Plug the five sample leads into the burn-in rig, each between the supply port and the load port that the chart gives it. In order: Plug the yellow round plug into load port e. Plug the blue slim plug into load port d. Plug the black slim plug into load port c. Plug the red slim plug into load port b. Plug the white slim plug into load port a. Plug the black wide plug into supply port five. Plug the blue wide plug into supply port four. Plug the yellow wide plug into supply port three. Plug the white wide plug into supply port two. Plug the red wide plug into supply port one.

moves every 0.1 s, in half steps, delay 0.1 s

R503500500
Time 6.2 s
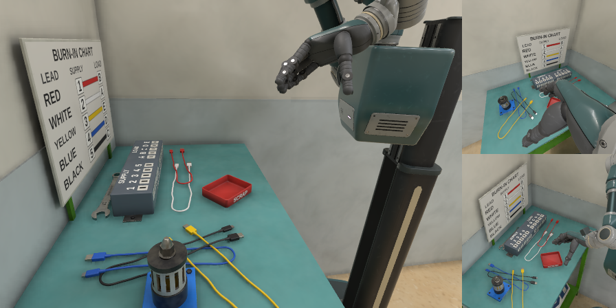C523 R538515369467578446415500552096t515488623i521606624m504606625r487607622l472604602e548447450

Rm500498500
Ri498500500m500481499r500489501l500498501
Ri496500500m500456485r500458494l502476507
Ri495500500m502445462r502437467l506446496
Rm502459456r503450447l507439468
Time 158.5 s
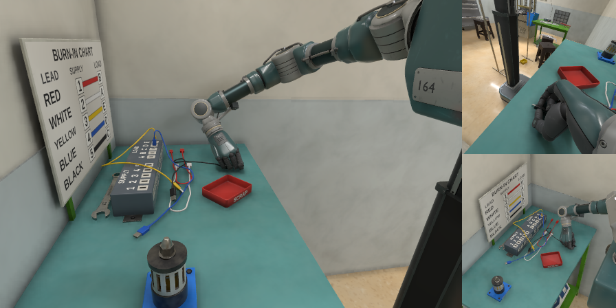C523 R514594447543589515533500406000t517536605i519555607m506544566r490542558l478541553e551512472

Ri501497499
R504498495t501500500i500500499m500500502r500499501l501499501
R505498494t500495501i499507500m500498504r500498503l500500503
R504498493t500492501i498511500m500500507r500499503l501498505
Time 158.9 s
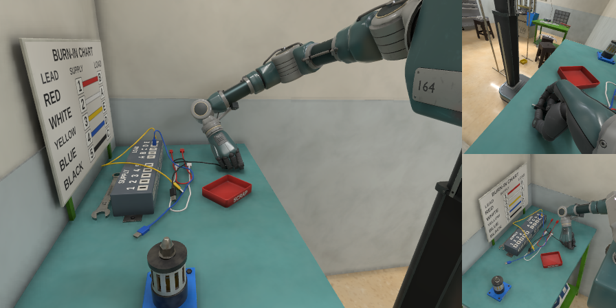C523 R515594447543589515533500406000t517536606i519554607m506544566r490542559l478541553e551512472

R505498491t500492501i499511501l500500503
R505498488r500500502
R506498490t500498500i500502500m500500502r500500502l500500502
R505498491r500500502
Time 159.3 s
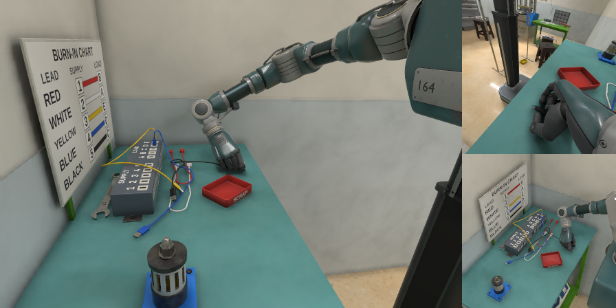C523 R515594445543589515533500406012t517528607i518566608m506544573r490541562l478540557e551512472

R505498491r500500502l501499502
R503498490r500500502
hold
hold
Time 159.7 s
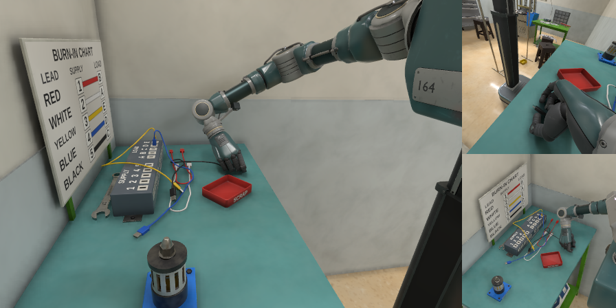C523 R516593443543589515533500406013t517527606i518567608m507543574r490541565l479539560e552512473

R499494502
R493488505
R491484505
R489484504
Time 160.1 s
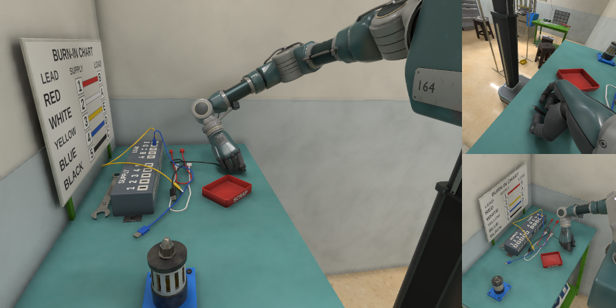C523 R514592444543589515533500406013t517527606i518567608m507543574r490541565l479539560e551512472

R494490501
R498496499
hold
hold
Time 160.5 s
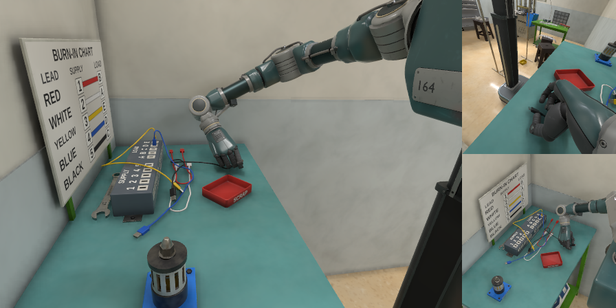C523 R513591444543589515533500406013t517527606i518567608m507543574r490541565l479539560e551512472

hold
R501498498509496502500
R501498498520494504500
R503498497529490503500
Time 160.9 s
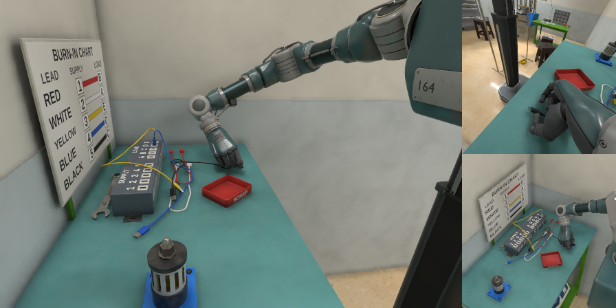C523 R513591445543589517534502406013t517527606i518567608m507543574r490541565l479539560e551511472

R504500498534490503500
R503500497536488504500
R503500500536488504500
R504500498536488504500
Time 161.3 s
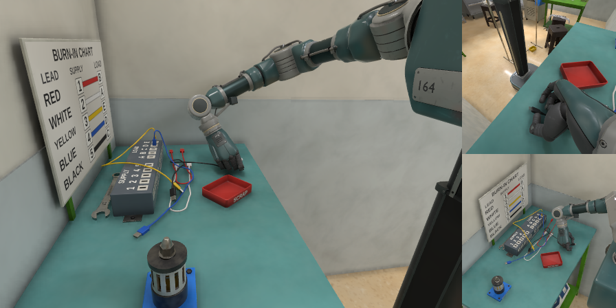C523 R513590446538583540540524412013t517527606i518567608m507543574r490541565l479539560e549510472

R504500498533490504500
R504500498526492503500
R503500500519494503500e488500493
R503500500512496502500
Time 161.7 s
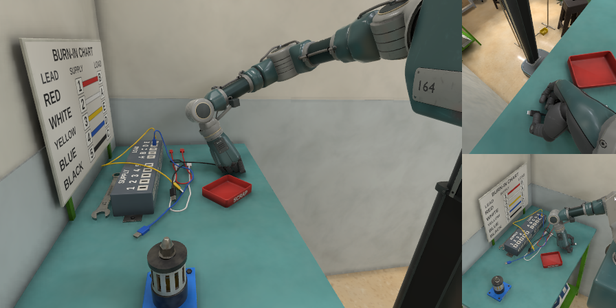C523 R513590447532572561546545423013t517527606i518566607m507543574r490541565l479539560e546511470

R502502501
Rr500499501
Ri499501501
R503502500
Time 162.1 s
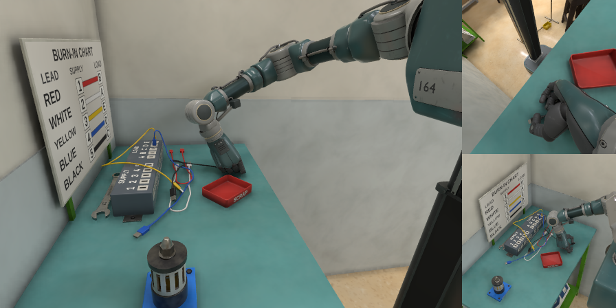C523 R513590447530570565547549426013t517527606i518566607m507543574r490540566l479539560e545511469

R503496500495494496500
R503490500488486493500
R500490500485478490500
R499494502482476490500r500501500
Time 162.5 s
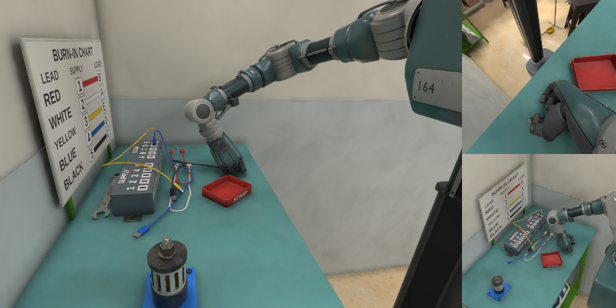C523 R513589447529572563553543427013t517527606i517567608m507543574r490540566l479539560e545511469

R497498503479474488500
R496500505479474488500
R496502505479474488500
R497502503481474489500
